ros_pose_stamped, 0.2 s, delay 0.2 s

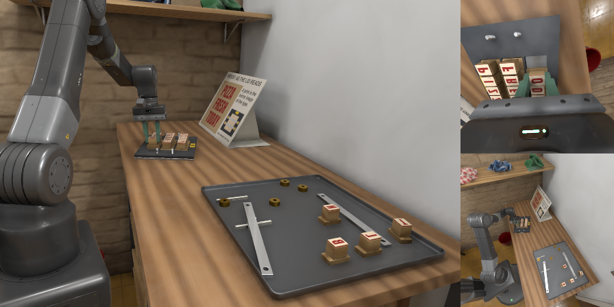R 443 425 45, 7 -4 -100, -87 48 -8, 29. Base. Camera 78 -677 365, 51 80 -31, 85 -52 5
pose: {position: {x: 0.4433, y: 0.4254, z: 0.0454}, orientation: {x: -0.507, y: 0.861, z: -0.037, w: 0.020}}
gripper: {position: 0.0288}
base: {forward: 0.0000, left: 0.0000, turn_left: 0.000}

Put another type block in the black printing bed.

pose: {position: {x: 0.4458, y: 0.4258, z: 0.0381}, orientation: {x: -0.507, y: 0.862, z: -0.003, w: -0.001}}
gripper: {position: 0.0000}
